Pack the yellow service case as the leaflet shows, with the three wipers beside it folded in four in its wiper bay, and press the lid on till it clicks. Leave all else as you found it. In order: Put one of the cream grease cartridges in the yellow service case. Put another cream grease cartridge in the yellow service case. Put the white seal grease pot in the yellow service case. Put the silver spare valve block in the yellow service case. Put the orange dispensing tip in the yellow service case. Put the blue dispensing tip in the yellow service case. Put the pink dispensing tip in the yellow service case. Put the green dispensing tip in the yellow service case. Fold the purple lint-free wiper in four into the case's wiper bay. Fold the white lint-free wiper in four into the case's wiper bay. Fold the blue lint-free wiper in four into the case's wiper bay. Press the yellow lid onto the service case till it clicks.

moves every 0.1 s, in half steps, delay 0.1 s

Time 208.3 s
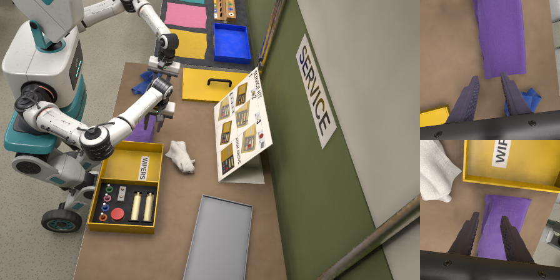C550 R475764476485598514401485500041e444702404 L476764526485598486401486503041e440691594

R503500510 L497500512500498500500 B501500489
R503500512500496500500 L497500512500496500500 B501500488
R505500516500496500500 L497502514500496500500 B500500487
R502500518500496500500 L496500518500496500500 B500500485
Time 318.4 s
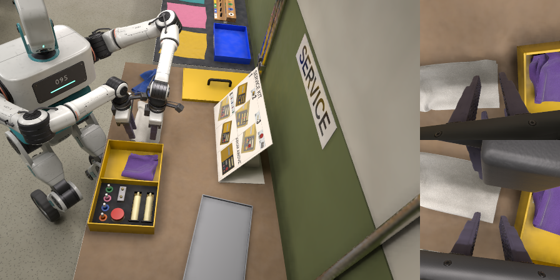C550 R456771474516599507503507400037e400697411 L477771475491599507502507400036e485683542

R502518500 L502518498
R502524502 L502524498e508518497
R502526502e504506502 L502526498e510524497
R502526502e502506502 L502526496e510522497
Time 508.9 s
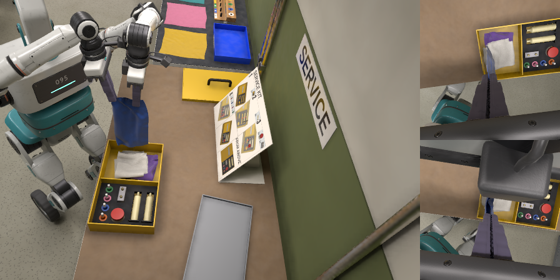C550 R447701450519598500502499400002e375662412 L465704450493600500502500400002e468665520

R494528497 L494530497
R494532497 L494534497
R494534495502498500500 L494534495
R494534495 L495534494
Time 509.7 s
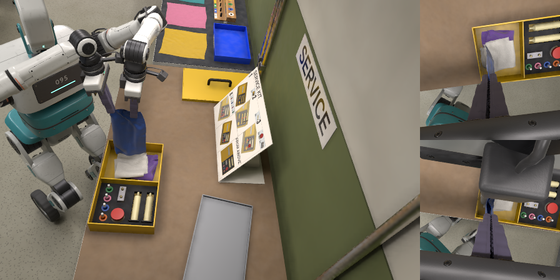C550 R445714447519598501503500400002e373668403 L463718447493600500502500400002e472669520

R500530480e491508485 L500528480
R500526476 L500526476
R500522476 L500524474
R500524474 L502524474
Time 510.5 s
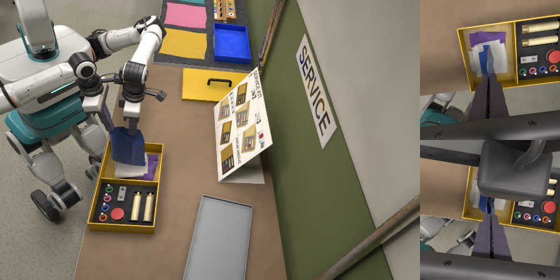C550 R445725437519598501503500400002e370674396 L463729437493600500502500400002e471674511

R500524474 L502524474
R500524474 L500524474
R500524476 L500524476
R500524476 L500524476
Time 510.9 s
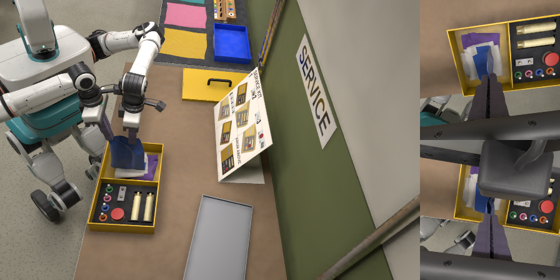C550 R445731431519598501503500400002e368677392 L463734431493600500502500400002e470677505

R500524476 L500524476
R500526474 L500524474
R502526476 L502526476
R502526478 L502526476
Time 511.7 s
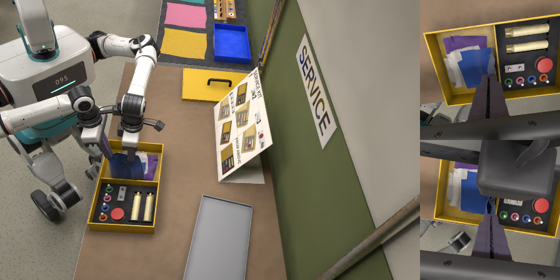C550 R445742420519598501503500400002e365683387 L464745421493600500502500400002e467684495

R500524480 L502522478
R501516484 L501516484
R501510490 L501510490
hold
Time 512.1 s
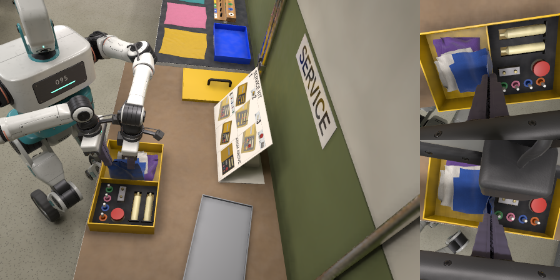C550 R445746416519598501503500400002e364686385 L464750417493600500502500400002e465687492

R500502498
L500500500
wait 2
R500496504 L500496504
R499490508 L499492508
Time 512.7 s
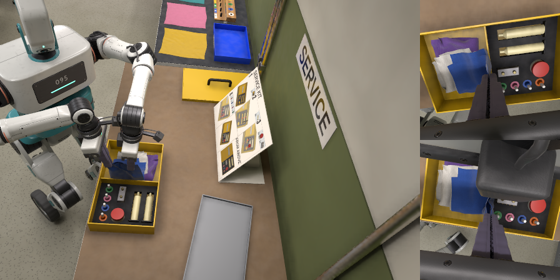C550 R445747416519598501503500400002e364686385 L464750417493600500502500400002e466687492

R499482514 L501484514
R500478520 L500478520
R500476524 L500474522
R500474524 L500474524
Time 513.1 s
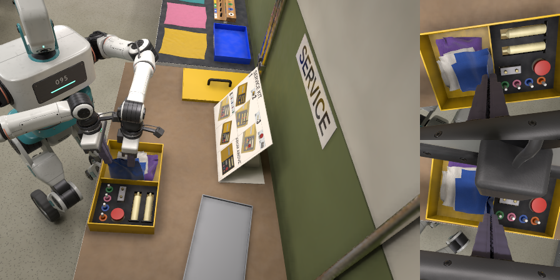C550 R445743420519598501503500400002e365683387 L464746420493600499502500400002e467684496

R500472524 L500474524
R500474524 L500474524
R500474524 L498476524
R500474524 L498474524
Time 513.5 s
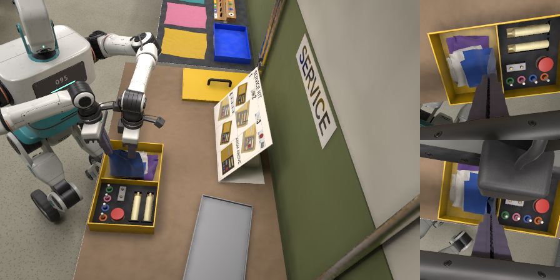C550 R445737425519598501503500400002e367680390 L464741425493600500502500400002e469680501

R500474524 L500474524
R502474524 L500474524
R500474524 L500474524
R500474524e504478518 L500474524e500480524
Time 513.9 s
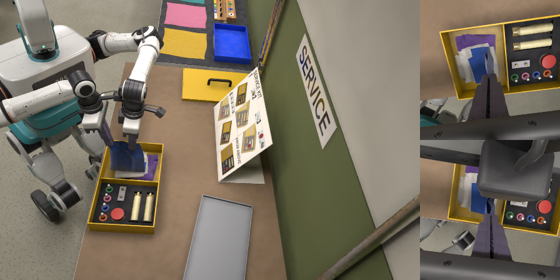C550 R446731430519598501503500400002e369677393 L464735430493600500502500400002e470677506

R500474524 L500474526
R500474524 L500476526
R500474526 L500476524
R500474524 L500474524
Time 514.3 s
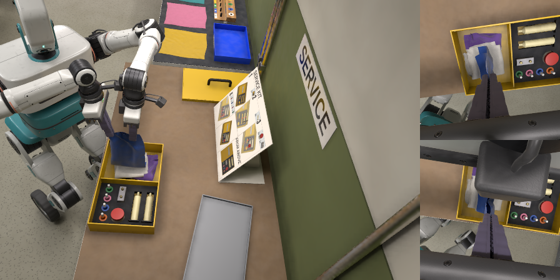C550 R445726435519598501503500400002e370673396 L464729436493600500502500400002e471673511

R500474524 L500474526
R500476526 L500474526
R500476526 L500474524
R500474524 L500474524
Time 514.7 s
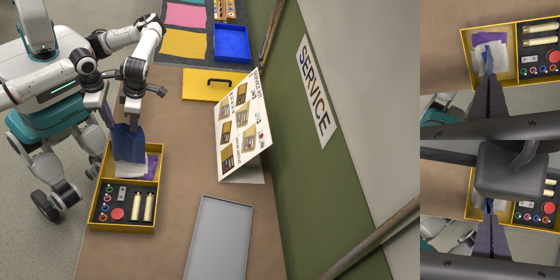C550 R445721440519598501503500400002e371671399 L464724441493600500502500400002e471671515

R500476526 L500478526
R500478528 L500478528
R501480530 L499480530
R499484530 L499484532
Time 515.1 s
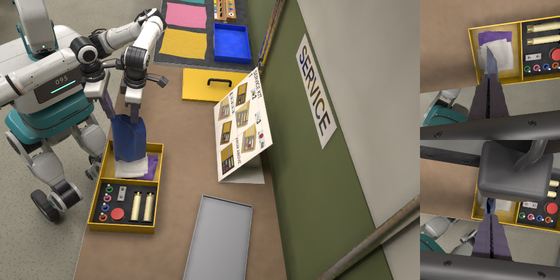C550 R445715447519598501503500400002e374667404 L464719447493600499502500400002e472669521

R499490530 L501488530
R500494526 L500494526
R500498520 L498500518
R501504512 L499504512
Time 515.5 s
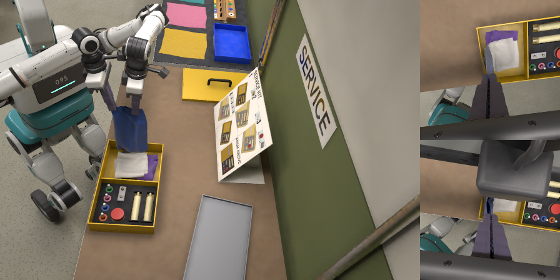C550 R445713453519598501503500400002e376666408 L464717453493600500502500400002e473668526

hold
hold
hold
hold
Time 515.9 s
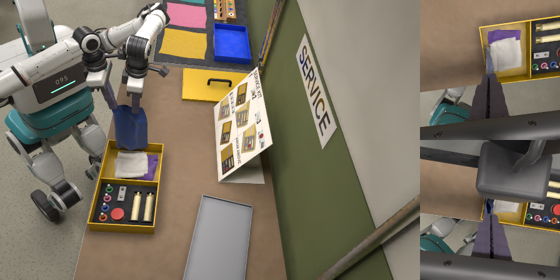C550 R445713454519598501503500400002e376666408 L464717454493600500502500400002e474668527

hold
hold
hold
hold
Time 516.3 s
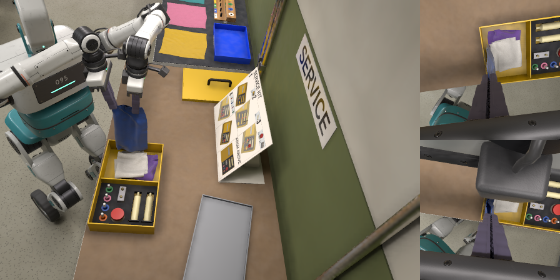C550 R445713454519598501503500400002e376666408 L464717454493600500502500400002e473668527

hold
hold
hold
hold
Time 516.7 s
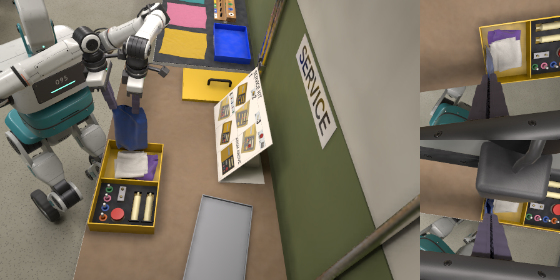C550 R445713454519598501503500400002e376666408 L464717454493600500502500400002e473668527

hold
hold
hold
hold
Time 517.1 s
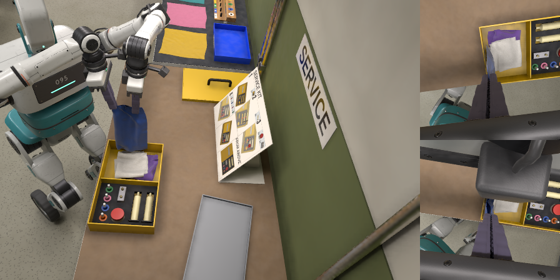C550 R445713454519598501503500400002e376666408 L464717454493600500502500400002e473668527

hold
hold
hold
R500502498 L500504498
R500508496 L500510496
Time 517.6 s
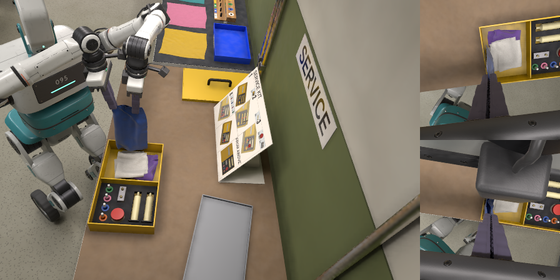C550 R445713454519598501503500400002e376666408 L464717454493600500502500400002e473668527

R501514490 L501518490
R499520486e493502489 L501522486
R499524484 L501526484
R499524484 L501526484
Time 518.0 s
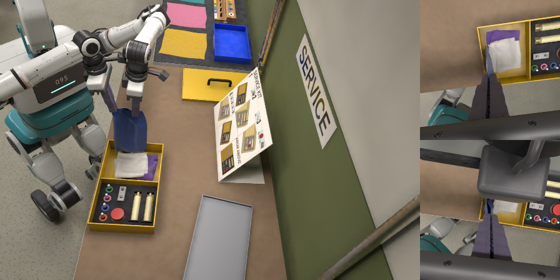C550 R445717451519598501503500400002e375667405 L464721452493600500502500400002e474670525

R502524482 L502526482
R502524478 L500524478
R500522476 L500522476
R500522478 L500522478
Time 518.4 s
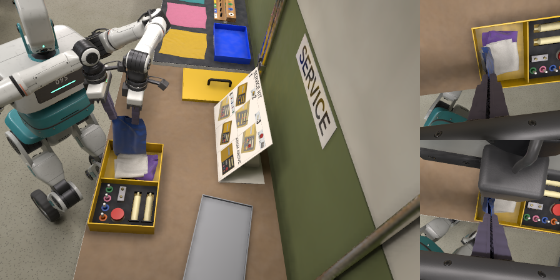C550 R446722447519598501503500400002e374670401 L464727448493600500502500400002e475672521

R500522478 L502522478
R502522478 L502522478
R502522478 L500522478
R500522478 L500522478
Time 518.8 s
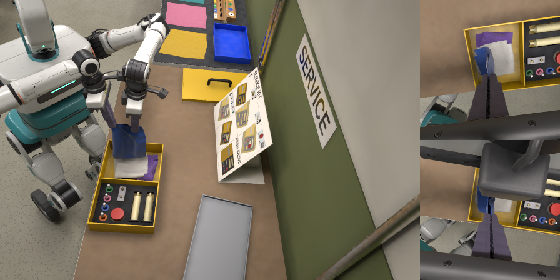C550 R446727442519598501503500400002e373673398 L464731443493600500502500400002e474674517

R500524478 L500522478
R500524478 L502522478
R500522478 L502522478
R502522478 L500522478
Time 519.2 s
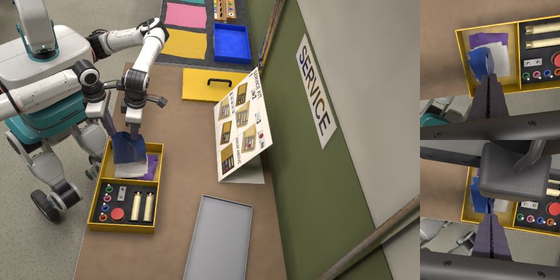C550 R446732438519598501503500400002e371676395 L464736438493600500502500400002e474676512

R502524478 L500522478
R500524478 L500522478
R500522478e491506491 L502522478
R500522480 L502522480
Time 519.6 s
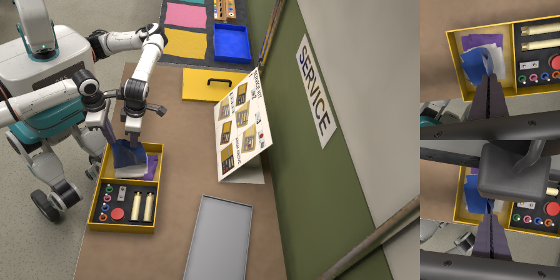C550 R446737433519598501503500400002e370679392 L464741433493600500502500400002e473679508

R500524480 L502522480
R500524478 L500522478
R502524478 L500524478
R502524478 L502522478
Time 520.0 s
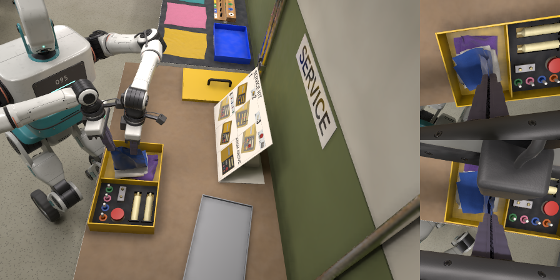C550 R446742429519598501503500400002e369681390 L465745429493600500502500400002e472681504

R500524480 L502522480
R500520482 L500520482
R501514486 L499514486
R501510492 L499510490
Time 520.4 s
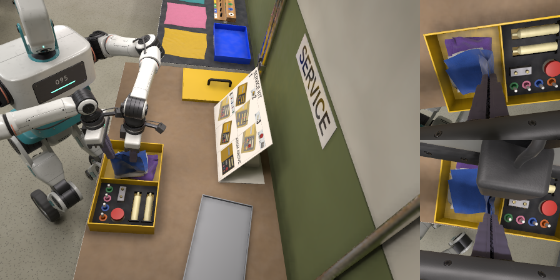C550 R446747424519598501503500400002e367684388 L465750425493600500502500400002e471684500

R500504496
hold
R500500500
hold
hold
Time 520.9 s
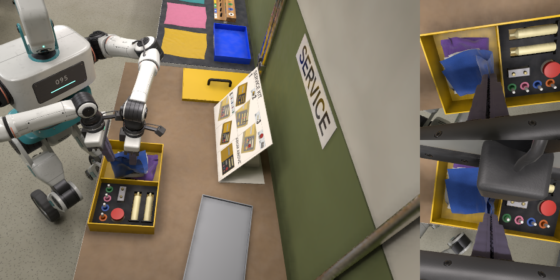C550 R446748423519598501503500400002e367685387 L465752424493600500502500400002e471685499

R500500504498500500500 L502500504498498500500
R499502508496502500500 L501500510496498500500
R501504514492502499500 L500502518492500501500
R500506520488502499500 L498504522488500501500
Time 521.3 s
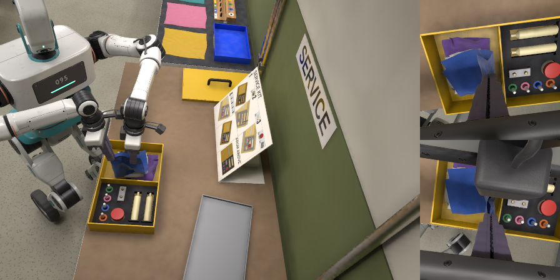C550 R446748425519598497502497400002e368684388 L465752426493600496503497400002e473684503

R500508524486502501500 L500504526486500501500e523484554
R498510524486502501500 L500506526486500499500e521486556
R498514524486504499500 L498510526486498499500
R498518522486504499500 L498514524486498501500
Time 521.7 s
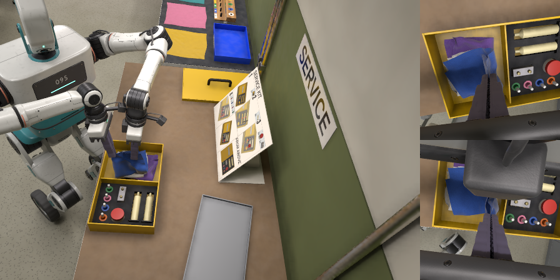C550 R446750429519597488500488401002e372681392 L465753430494599487503487401002e477682512

R498520520486502499500 L498516524486500501500
R500520520486502499500 L498518524486500501500
R498520520486504501500 L500518522486498501500
R498522520486504501500 L500518522486498501500
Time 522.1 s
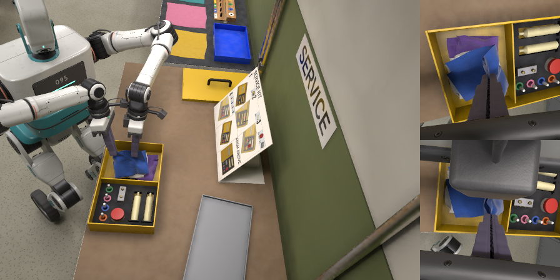C550 R446755434519595476498476403002e379678399 L464757436494597475504475403002e483683526

R498524518486502499500e527488534 L498518520488500499500
R498522518488502499500 L496518518488500499500
R498522518488502499500 L498520518488500499500
R498524518488502499500 L500522518488498499500
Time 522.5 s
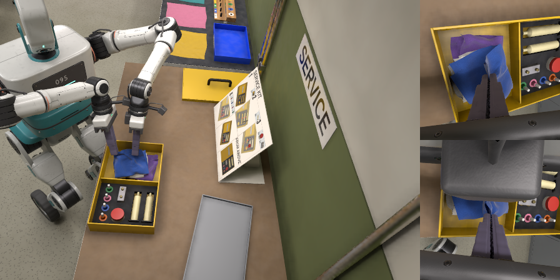C550 R445760438519592466496466406002e386676407 L464761440494594465505466406002e486686536

R499526516488502501500 L500522518488498501500
R499526516488502501500 L498520518488500501500
R501526516488502499500 L499522516488500499500
R499524514488502499500 L499524514488500499500
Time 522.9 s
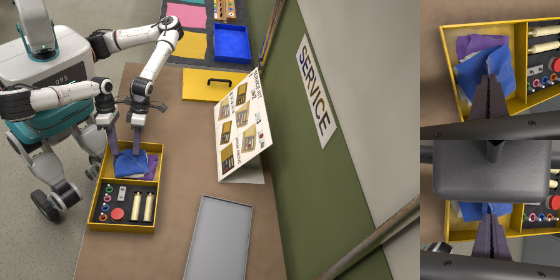C550 R445766442518589457494458410002e392677414 L464766444495590457505457410002e487689544

R497524512488502499500 L499524512488498499500
R499524512488502499500 L499522512488498499500
R499518508492502499500 L497514510490500501500
R499510506494502499500 L497510506
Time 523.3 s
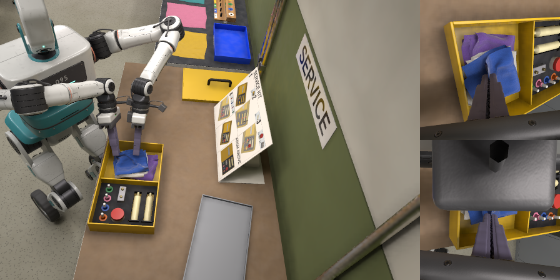C550 R445771444518585450493451413002e397679420 L463770446495586450506450414002e488692549

R500506502 L500506502498500500500
hold
hold
hold
R497504508494500501500 L500504504494500499500
